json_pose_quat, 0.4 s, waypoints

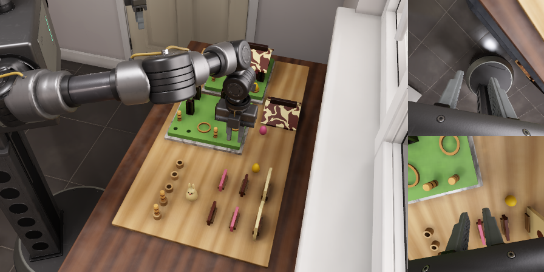R 617 -251 118, 0 0 -100, 87 -49 0, 22. L 409 290 210, 0 0 -100, 6 -100 0, 40. Camera 339 -1046 1006, 16 67 -73, 97 -22 0
{"right": {"position": [0.617, -0.251, 0.118], "rotation": [0.000, 0.862, 0.506, -0.003], "gripper": 0.022}, "left": {"position": [0.409, 0.290, 0.210], "rotation": [0.000, 0.999, 0.033, -0.001], "gripper": 0.040}}

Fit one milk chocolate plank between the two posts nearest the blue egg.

{"right": {"position": [0.619, -0.358, 0.069], "rotation": [0.000, 0.865, 0.501, -0.002]}}
